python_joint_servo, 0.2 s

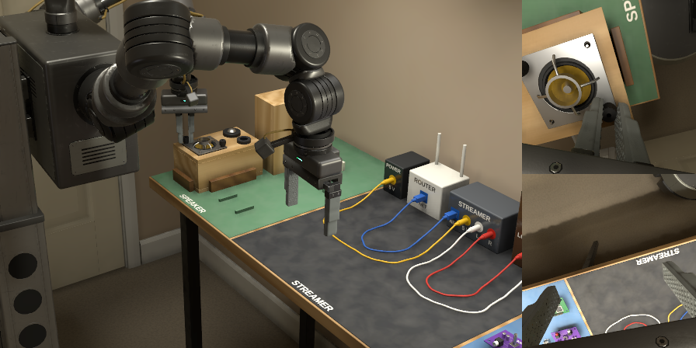R joints 19 129 -28 112 -71 32 101, 259 -627 1071, 0 0 -100, 0 100 0, 110. L joints 111 10 -111 133 -64 5 -86, 361 94 913, 0 0 -100, -90 43 0, 14. Torso joints 686. Camera -459 -1711 1782, 45 78 -44, 87 -50 0
right.servo_j([0.324, 2.251, -0.489, 1.951, -1.234, 0.559, 1.768])
right.gripper.move(0.110)
left.servo_j([1.941, 0.178, -1.929, 2.316, -1.114, 0.083, -1.494])
left.gripper.move(0.014)
torso.move(0.686)

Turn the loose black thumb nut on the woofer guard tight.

right.servo_j([0.323, 2.255, -0.487, 1.949, -1.235, 0.563, 1.766])
left.servo_j([1.948, 0.178, -1.930, 2.319, -1.112, 0.088, -2.032])
left.gripper.move(0.000)
torso.move(0.684)
